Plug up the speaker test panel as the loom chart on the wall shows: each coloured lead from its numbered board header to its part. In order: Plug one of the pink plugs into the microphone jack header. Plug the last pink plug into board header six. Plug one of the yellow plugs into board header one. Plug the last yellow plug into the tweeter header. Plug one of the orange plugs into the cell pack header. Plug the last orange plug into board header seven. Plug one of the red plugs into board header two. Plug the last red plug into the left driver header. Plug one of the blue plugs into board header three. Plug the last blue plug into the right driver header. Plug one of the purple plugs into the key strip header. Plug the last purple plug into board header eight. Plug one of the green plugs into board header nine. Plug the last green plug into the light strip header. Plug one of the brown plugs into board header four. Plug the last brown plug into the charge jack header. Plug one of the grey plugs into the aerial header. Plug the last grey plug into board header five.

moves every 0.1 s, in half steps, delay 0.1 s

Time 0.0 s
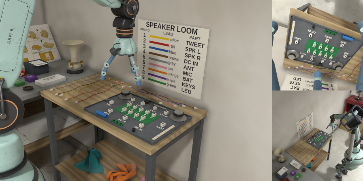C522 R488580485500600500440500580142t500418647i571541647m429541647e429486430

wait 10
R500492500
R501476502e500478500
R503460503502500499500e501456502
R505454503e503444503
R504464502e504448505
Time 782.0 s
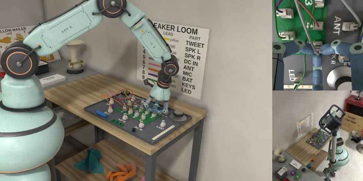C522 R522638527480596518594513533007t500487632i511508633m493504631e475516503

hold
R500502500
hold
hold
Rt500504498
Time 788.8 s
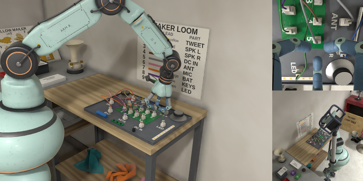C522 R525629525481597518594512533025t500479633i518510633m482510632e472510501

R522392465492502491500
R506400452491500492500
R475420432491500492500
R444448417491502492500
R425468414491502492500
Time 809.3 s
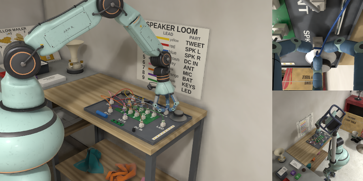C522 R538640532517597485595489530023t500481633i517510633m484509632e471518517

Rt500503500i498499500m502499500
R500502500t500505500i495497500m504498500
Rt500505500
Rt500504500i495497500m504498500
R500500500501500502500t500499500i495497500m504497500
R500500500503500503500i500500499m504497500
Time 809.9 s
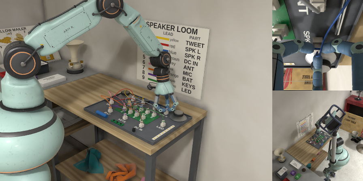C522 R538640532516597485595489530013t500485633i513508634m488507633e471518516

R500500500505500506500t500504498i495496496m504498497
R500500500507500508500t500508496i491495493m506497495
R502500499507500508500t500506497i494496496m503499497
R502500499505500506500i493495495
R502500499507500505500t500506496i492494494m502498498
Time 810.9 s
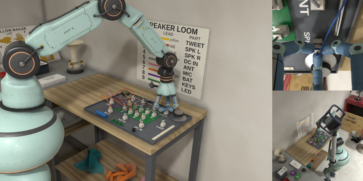C522 R537640532506600495595496530007t500486633i510509633m494504629e474519513

R502500499501500502500t500509494i490491491m505497496
Rt500508495i491492493m503498498
Ri491491493m504498498
Rt500509494i490491491m505497496
Rt500512493i487489489m507495494
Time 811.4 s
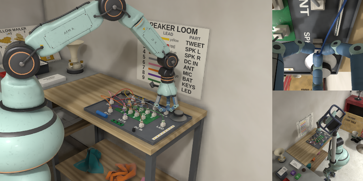C522 R537640532505600496595497530006t500486633i510509633m495503629e474520513

Rt500513492i486488488m508495493
R500498500501500502500m509495493
R502498499503500503500
R502496499504500505500t500511493i488489490m507496495
R502496499505500506500t500509494i490491492m504497497
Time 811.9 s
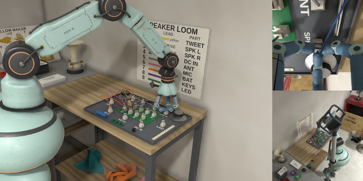C522 R537640532503600497595498530006t500486634i509509634m495503630e474520512

R502494499505500506500
R500494500504500505500
R500494500504500505500i491491492m504498497
R500492500504500505500t500508495i493491493m503498498
R500492500504500505500t500507495i494491494m502499498
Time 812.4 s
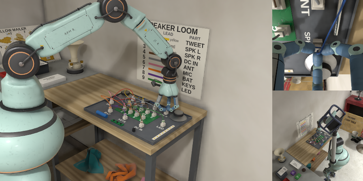C522 R537639532498600501595502530005t500487634i508510634m495503630e476521510

Ri495492494m501500499
R500496500503500500500t500506496i496492495
Rm500501500
Rt500505496m499501500
Ri497493496m499501501
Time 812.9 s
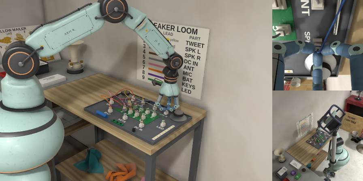C522 R537639532497600503595502530006t500486634i509510634m495503630e476521510

R497498500497500500500
R496500498t500506496i496492495m500499500
R497502500496502495500m501499499
R497502500495502494500t500506496i495491495
R497504500495500494500
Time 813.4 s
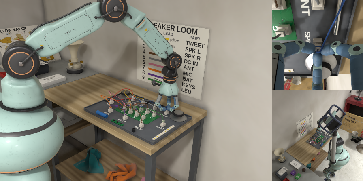C522 R537639532500600501596500529006t500487634i509510634m495503630e475520511

R497506500493500495500i496491495
R499506498495500497500i495491495
R499508498496500495500t500507496i494490494m502499499
R499508498496500495500t500508495i493489493m503498498
R499508498495500497500
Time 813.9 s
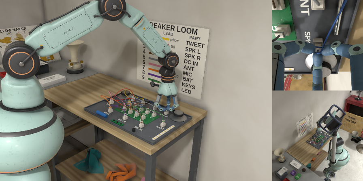C522 R537639532504600496596497529005t500487634i509510634m495503629e474519512

hold
R499510498499500498500
hold
hold
R500506500497500500500t500506496i493493495m503499498
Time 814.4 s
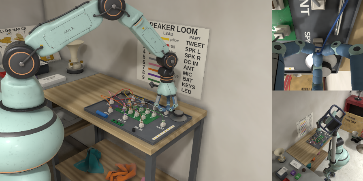C522 R537640532506600495596496529005t500487633i509510633m495503629e474519513

R502504499496500495500t500502499i498497499m501500500
R502502499493498492500t500499500i501500500m499501500
R500500500492496491500t500497500i503502500m497502500
R500500503493494492500t500494500i505503500m495503500
R500500503495496494500t500493500i508502500m491505502
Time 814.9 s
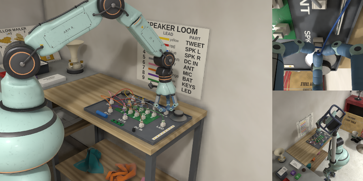C522 R537640532512599490594492532011t500484633i511512634m493504629e472518515

R498500501497498497500t500497499i506499499m492505502
R498500501m494504502
Ri501498499
Rm498501501
Ri500499500
Rm499500501
Rt500505500i496497500m503498501
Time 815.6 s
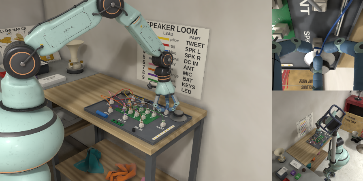C522 R537640532513599489594491533022t500481632i517510633m484509632e472518515

R499500498498500501500
Rt500505500i496497500m504497500
Rt500504500i495497500m505497500
Rt500504500i500500499
R500502500501500502500t500501499i497498498m502499499
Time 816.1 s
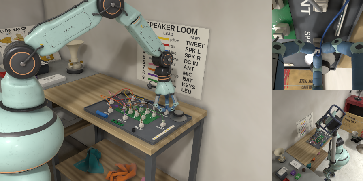C522 R537639532513599488594492533011t500487633i513508634m490506633e472518515

R500502500503500503500t500504498i493496496m504498497
R503502500504500505500t500503498i494496497
R503500500505500506500t500502499m502499499
R502500499507500508500
R502502499507500508500t500503498m501499499
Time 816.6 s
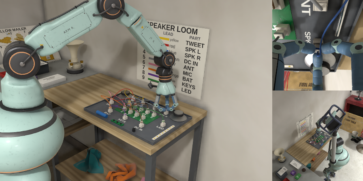C522 R537640532508599492594495533008t500487633i512508633m492504631e473519514

R500502500508500506500t500504498i494496497m502499499
R500500500508500506500t500504497i493495495m502499498
R502500499505500506500t500505497m503499498
R502502499505500506500i493495495m503498498
R502502499505500506500
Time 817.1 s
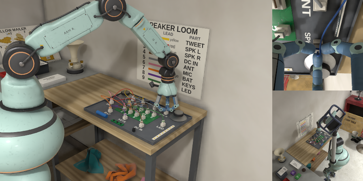C522 R537640532502600498594499533008t500487632i512508633m493504630e475520512

R502502499505500506500i492494495
Rm503498498
hold
hold
R500500500500494500500t500507496i490493493m505497497
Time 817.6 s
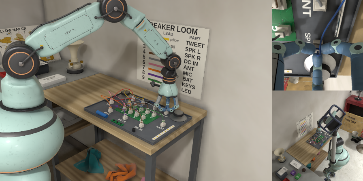C522 R537640532499600501594501533007t500487632i512508633m493504630e475521511

R500500500500488500500m506497496
R500500500500486500500t500506496i491494494m505498497
R500500500500486500500t500506497i492494495m504498498
R500500500500488500500t500505497i493494495
R500500500500488500500
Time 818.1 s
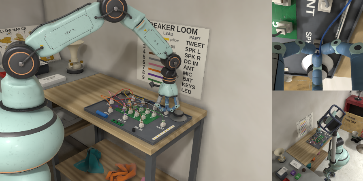C522 R537640532499600500590501544007t500487633i511508633m492504631e475521511

R500500500500492500500
hold
hold
R500502500496502495500i494495495m503499498
R500502500492506488500t500500498i498497497m499502500
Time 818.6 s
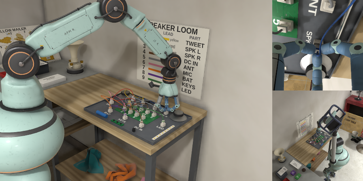C522 R537640532501600499588500547007t500487633i511508633m492504631e475520511

R500502500490508485500t500495500i503500499m493505502
R500500500488508484500t500494500i505502500m491506502
R500500500488506484500t500494501i505502500
R500502500490506485500t500497500i504502500
R498502501492504488500t500499500i502500500
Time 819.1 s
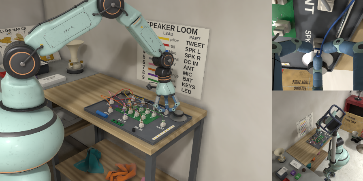C522 R537640532515598489591491541022t500481633i516510633m484509633e472518515

hold
R500500500497500497500
Rt500501500i499500500
R500502500
hold
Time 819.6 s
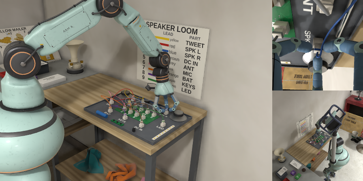C522 R537640532518597487591489541022t500481633i516510632m483510633e471517516

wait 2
R502500499t500505500i496497500m504497500
hold
Rt500505500i496497500m505497500
Rt500504500i498499500m505498500
R500500500501500502500t500499500i500500499m505498500
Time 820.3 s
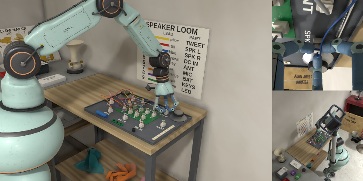C522 R538640532518597487591489541013t500486633i513508633m488507633e471517516

R502500499504500505500m505497500
R502500499505500506500i500500499m505497499
R500500500505500506500m505497500
R500500500505500506500m505497500
R500500500507500508500t500502499i498499499m502499499
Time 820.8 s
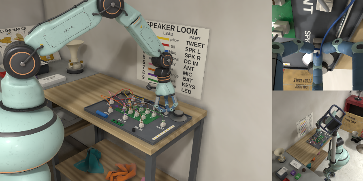C522 R538640532513599491591492540009t500485633i514508633m494503633e472518515

R500500500505500509500t500505498i494497497m504497496
R500502500504498507500t500506497i493496496m505497495
R500500500505500506500t500506496i493495495m506496494
R500500500507500508500t500507496i492495495m507496494
R502500499507500508500i491494494m508496494
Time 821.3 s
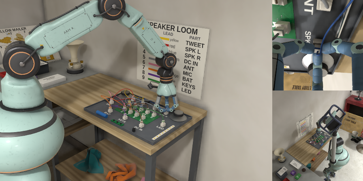C522 R537640532506600496591496540007t500486632i513508632m496503632e474519513

R500500500504500505500
Rt500507496
R500500500501500502500
hold
Rm508495494
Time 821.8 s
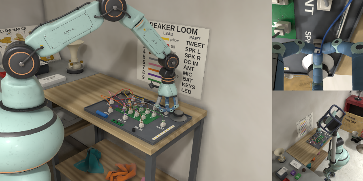C522 R537640532503600498592498540006t500486633i513508633m496503632e475520512

Rt500508495i489493493m509495493
Ri489493492m509494492
R500500500498502501500t500509495i488493492
hold
R500498500501500502500
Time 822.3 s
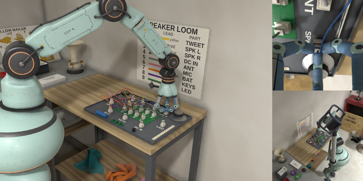C522 R537640532503600497592499539006t500487633i513508633m496503632e475520512

R500498500503500503500
R500498500503500503500
R500496500503500503500
R500494500503500503500
R500494500503500503500t500510493i487492490m511493491
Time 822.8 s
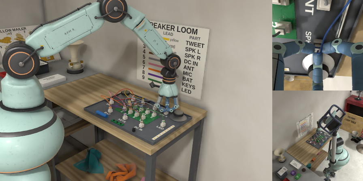C522 R537640532500600500592500540006t500487633i513508634m496503632e475521511

R500494500503500503500t500511492i485491488m512493489
R500492500504500505500t500512491i484490487m514492488
R500492500504500505500t500513491i483490486m514491487
R500494500503500503500
R500494500503500503500i482490486
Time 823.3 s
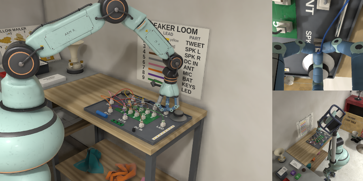C522 R537639532496600503592502540006t500487634i514508634m497503632e476522510

hold
Rt500512491i483491487m512492488
Rt500510494i486492490m509493492
R498502501
Rt500510493
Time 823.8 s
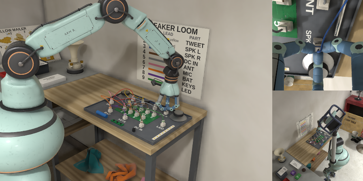C522 R537638532495600503592503540005t500487634i514508634m498503632e476521510

hold
Rt500511493i485491489m510493491
R500502500504502505500t500511492i484491488m511492490
R502502499507506508500t500512491i483491487m512492489
R503502497507506508500t500510493i485492489m509494492
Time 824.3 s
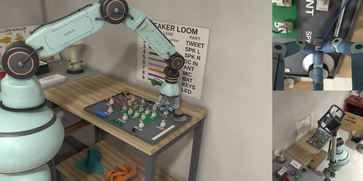C522 R537639532493600506593505538005t500487634i514508635m499502631e477523509

R502500499507506508500t500511492i484492488m509493491
R502500499507506508500i484491488m510493491
R503502497505504506500t500509494i486492490m508494493
R500502497504502505500t500508494i487493491m506495494
Rm507495494
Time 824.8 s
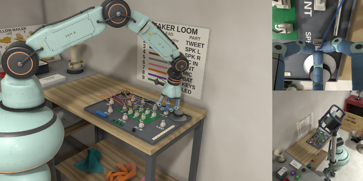C522 R537639532487598511594509534005t500487634i514508635m499502631e479525507

Rt500509493i486493490m508494493
Rt500509494i487493491m507495494
Rt500508495m506495495
R502502499499502498500
R502502499497502497500
R502502499496502495500t500509494m507495494
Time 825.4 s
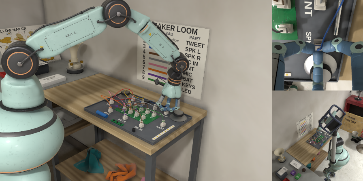C522 R537639532488599511594508533005t500487634i514507635m499502632e479525507

R503502497496502495500i486493490m508494493
R503502497497502497500t500510493i485492489m509494492
R503502497497500497500t500511492i484492488m509494491
hold
hold
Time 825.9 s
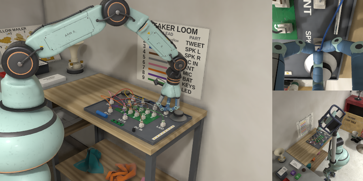C522 R538639532491599509594506532005t500487634i515507635m499502631e478523507

hold
R503504497501502502500t500510493i485493490m508495493
Rt500509493m507495493
R505504496501500502500t500509494i486494491
R503502497503500503500i489491492m505496495
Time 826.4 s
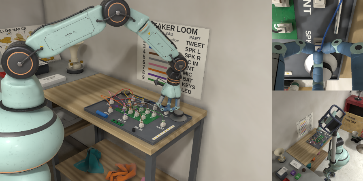C522 R538639531490599510595507532003t500488633i512509634m500501631e479524507

R502502499i490491492
Rt500508495i491490492
Rm504497496
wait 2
R500504500t500511493i489488490m507495494
R500504500499500498500t500511492i488487489m508495493
